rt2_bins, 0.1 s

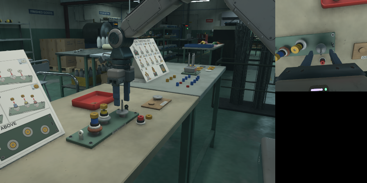R 629 -108 77, 0 1 -100, -2 -100 -1, 56. Base. Camera 232 543 326, 44 -86 -27, -89 -46 0

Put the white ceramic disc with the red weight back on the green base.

0 115 128 133 128 128 128 156 128 128 128
